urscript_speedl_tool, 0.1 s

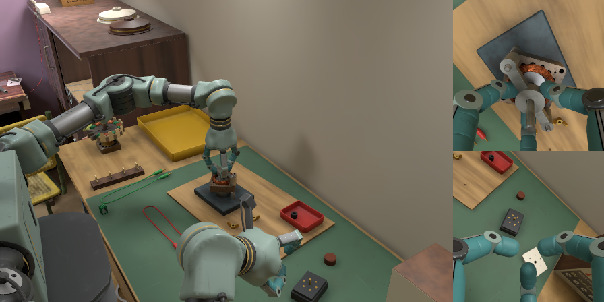R 82 576 592, 51 61 60, 76 0 -65, 24, tips 0 -20 133, 17 9 133, -17 10 133. L -39 700 1079, -2 100 0, 77 1 64, 26, tips 0 23 145, 17 -10 146, -18 -10 145. Base. Camera 804, -2 51 86, 100 4 0

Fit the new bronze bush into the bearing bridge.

speedl(in_tool([0.000, 0.000, 0.000, 0.00, 0.00, 0.00]), a=5) # right
rq_move(213) # right
set_thumb([0.000, 0.000, 0.000]) # right
set_index([0.000, 0.000, 0.000]) # right
set_middle([0.000, 0.000, 0.000]) # right
speedl(in_tool([-0.001, 0.005, 0.004, 0.00, 0.00, 0.00]), a=5) # left
rq_move(203) # left
set_thumb([0.000, 0.000, 0.000]) # left
set_index([0.014, -0.004, 0.002]) # left
set_middle([-0.012, -0.015, 0.002]) # left
set_base([0.000, 0.000, 0.00])
